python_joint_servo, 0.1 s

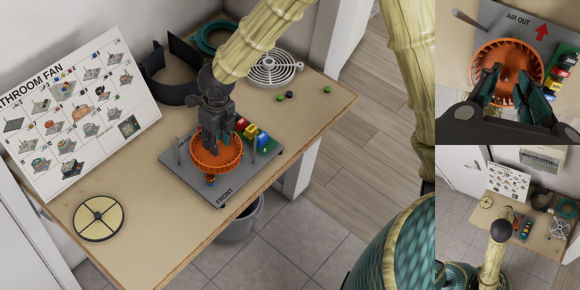R joints 148 12 4 121 -26 -29 34, 626 -256 974, 0 0 -100, -25 -97 0, 34. Torso joints 648. Base. Camera 242 423 2008, 29 -52 -80, -87 -49 0
arm.servo_j([2.585, 0.215, 0.066, 2.116, -0.456, -0.511, 0.594])
arm.gripper.move(0.034)
torso.move(0.648)
base.move(0.000, 0.000, 0.000)

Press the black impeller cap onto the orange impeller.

arm.servo_j([2.638, 0.254, 0.059, 2.115, -0.473, -0.570, 0.535])
